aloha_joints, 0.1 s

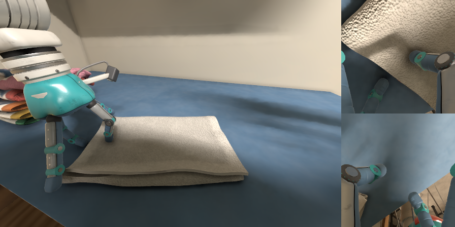R joints 54 83 -22 144 111 -104 -90, 271 -304 181, 1 0 -100, -97 24 -1, 44, tips 0 -29 123, 92 0 112, 0 29 123, -96 0 108. L joints 66 63 -72 136 -104 75 4, 321 180 19, 3 -17 -98, 12 -98 17, 42, tips 0 28 123, 93 0 112, 0 -27 123, -92 0 112. Torso joints 371. Base. Head 6 31. Camera 167 9 185, 85 9 -52, 10 -99 0
[1.152, 1.101, -1.256, 2.373, -1.823, 1.302, 0.070, 0.33, 0.000, 0.028, 0.123, 0.093, 0.000, 0.112, 0.000, -0.027, 0.123, -0.092, 0.000, 0.112, 0.938, 1.448, -0.376, 2.511, 1.946, -1.816, -1.574, 0.35, 0.000, -0.029, 0.123, 0.092, 0.000, 0.112, 0.000, 0.029, 0.123, -0.096, 0.000, 0.108, 0.371, 0.000, 0.000, 0.000, 0.101, 0.550]

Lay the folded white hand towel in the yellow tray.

[1.147, 1.094, -1.261, 2.370, -1.834, 1.301, 0.073, 0.33, 0.000, 0.028, 0.123, 0.097, 0.000, 0.108, 0.000, -0.028, 0.123, -0.096, 0.000, 0.108, 0.938, 1.448, -0.376, 2.510, 1.946, -1.816, -1.574, 0.35, 0.000, -0.028, 0.123, 0.095, 0.000, 0.109, 0.000, 0.029, 0.124, -0.096, 0.000, 0.109, 0.371, 0.000, 0.000, 0.000, 0.101, 0.549]
